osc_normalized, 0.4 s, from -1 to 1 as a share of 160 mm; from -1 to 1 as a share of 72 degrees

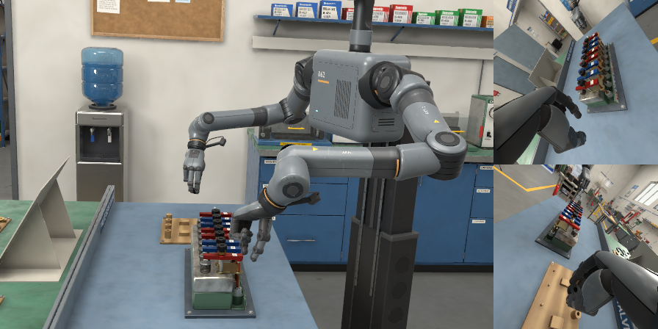R 374 -431 155, 1 0 -100, 56 83 0, 17, tips 16 30 123, 25 63 125, 6 63 124, -14 42 57. L 539 299 217, 17 4 -98, -25 97 0, 13, tips 16 -26 123, 25 -67 125, 6 -43 74, -13 -40 67. Base. Camera 1129 1417 719, -44 -87 -23, -89 45 5

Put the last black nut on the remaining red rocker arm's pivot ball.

[0.075, 0.445, 0.130, -0.003, -0.001, 0.225, 0.95, 0.000, 0.000, 0.000, 0.000, 0.000, 0.000, 0.000, 0.000, 0.000, 0.000, 0.000, 0.000, 0.000, 0.000, 0.000, 0.000, 0.000, 0.000, 0.73, 0.000, 0.000, 0.000, 0.000, 0.000, 0.000, 0.000, 0.000, 0.000, 0.000, 0.000, 0.000, 0.000, 0.000, 0.000]
